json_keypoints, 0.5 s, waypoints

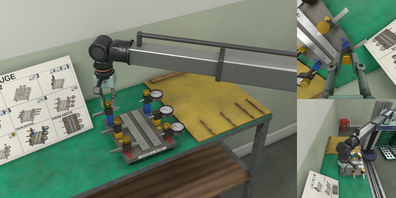R 794 -644 146, 0 0 -100, 82 -57 0, 24. Base. Camera 1103 341 926, -35 -72 -60, -89 45 -3
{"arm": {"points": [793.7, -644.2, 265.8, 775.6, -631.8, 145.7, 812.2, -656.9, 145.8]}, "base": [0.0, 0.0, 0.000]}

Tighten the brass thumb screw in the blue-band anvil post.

{"arm": {"points": [794.1, -643.8, 265.8, 798.0, -634.6, 145.8, 790.1, -653.4, 145.9]}, "base": [0.5, 0.0, 0.000]}
